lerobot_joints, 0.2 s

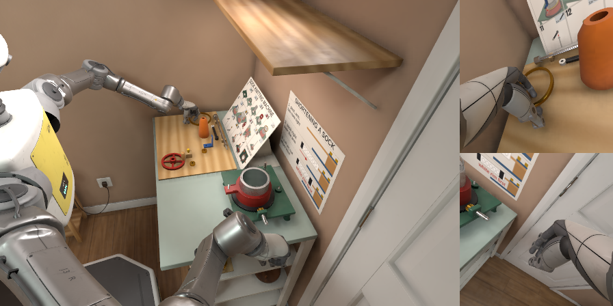R joints 81 82 -108 124 34 -49 95, 611 -348 164, 0 -1 -100, 99 -12 0, 7, tips 17 39 135, 26 62 136, 7 62 135, -10 43 72. L joints 31 74 -60 86 39 -38 69, 639 590 17, 0 0 -100, -93 -38 0, 14, tips 16 -30 123, 18 -72 124, 7 -47 80, -11 -43 71. Torso joints 737. Base. Camera 345 -651 898, 30 69 -66, 93 -37 4
{"right_j1.pos": 80.5, "right_j2.pos": 81.8, "right_j3.pos": -108.0, "right_j4.pos": 123.6, "right_j5.pos": 33.6, "right_j6.pos": -49.1, "right_j7.pos": 95.0, "right_grip.pos": 7, "right_thumb_x.pos": 16.5, "right_thumb_y.pos": 38.7, "right_thumb_z.pos": 134.8, "right_index_x.pos": 26.0, "right_index_y.pos": 61.8, "right_index_z.pos": 135.8, "right_middle_x.pos": 6.8, "right_middle_y.pos": 61.5, "right_middle_z.pos": 135.0, "right_ring_x.pos": -10.3, "right_ring_y.pos": 43.1, "right_ring_z.pos": 71.6, "left_j1.pos": 31.3, "left_j2.pos": 74.1, "left_j3.pos": -60.1, "left_j4.pos": 86.2, "left_j5.pos": 38.5, "left_j6.pos": -37.9, "left_j7.pos": 69.0, "left_grip.pos": 13, "left_thumb_x.pos": 16.2, "left_thumb_y.pos": -29.8, "left_thumb_z.pos": 122.5, "left_index_x.pos": 17.6, "left_index_y.pos": -72.1, "left_index_z.pos": 123.8, "left_middle_x.pos": 6.8, "left_middle_y.pos": -47.1, "left_middle_z.pos": 80.2, "left_ring_x.pos": -11.0, "left_ring_y.pos": -43.3, "left_ring_z.pos": 71.2, "t1.pos": 737.1, "forward.pos": 0.0, "left.pos": 0.0, "turn_left.pos": 0.0}

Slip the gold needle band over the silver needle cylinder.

{"right_j1.pos": 80.5, "right_j2.pos": 81.8, "right_j3.pos": -108.0, "right_j4.pos": 123.6, "right_j5.pos": 33.6, "right_j6.pos": -49.1, "right_j7.pos": 95.1, "right_grip.pos": 6, "right_thumb_x.pos": 16.2, "right_thumb_y.pos": 38.9, "right_thumb_z.pos": 134.8, "right_index_x.pos": 26.0, "right_index_y.pos": 61.8, "right_index_z.pos": 135.8, "right_middle_x.pos": 6.8, "right_middle_y.pos": 61.7, "right_middle_z.pos": 135.1, "right_ring_x.pos": -10.3, "right_ring_y.pos": 43.1, "right_ring_z.pos": 71.7, "left_j1.pos": 30.8, "left_j2.pos": 73.1, "left_j3.pos": -60.0, "left_j4.pos": 85.1, "left_j5.pos": 37.6, "left_j6.pos": -37.3, "left_j7.pos": 69.2, "left_grip.pos": 13, "left_thumb_x.pos": 16.1, "left_thumb_y.pos": -29.5, "left_thumb_z.pos": 122.6, "left_index_x.pos": 17.1, "left_index_y.pos": -72.2, "left_index_z.pos": 123.8, "left_middle_x.pos": 6.8, "left_middle_y.pos": -47.1, "left_middle_z.pos": 80.3, "left_ring_x.pos": -11.0, "left_ring_y.pos": -43.3, "left_ring_z.pos": 71.3, "t1.pos": 737.1, "forward.pos": 0.0, "left.pos": 0.0, "turn_left.pos": 0.0}
